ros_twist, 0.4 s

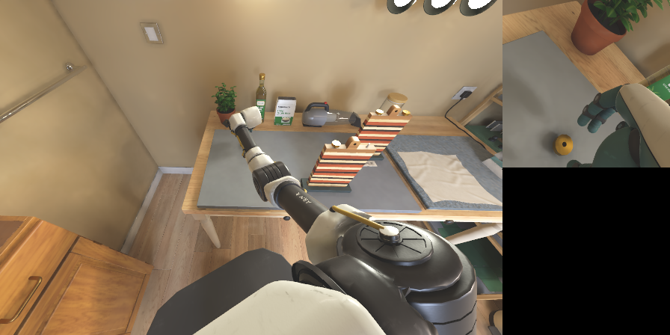R 689 -337 76, -1 0 -100, 97 -26 -1, 40, tips 14 19 124, 23 75 126, 6 74 125, -10 40 66, -21 39 60. Base. Head -29 49. Camera 82 -41 666, 55 -31 -78, -48 -88 2

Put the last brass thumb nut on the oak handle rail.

twist: {linear: {x: -0.002, y: 0.008, z: -0.011}, angular: {x: -0.01, y: -0.01, z: -0.06}}
gripper: {position: 0.040}
thumb: {thumb_x: 0.000, thumb_y: 0.000, thumb_z: 0.000}
index: {index_x: 0.000, index_y: 0.000, index_z: 0.000}
middle: {middle_x: 0.000, middle_y: 0.000, middle_z: 0.000}
ring: {ring_x: 0.000, ring_y: 0.000, ring_z: 0.000}
little: {little_x: 0.000, little_y: 0.000, little_z: 0.000}
cmd_vel: {linear: {x: 0.000, y: 0.000}, angular: {z: 0.000}}
head: {pan: 0.00, tilt: 0.00}
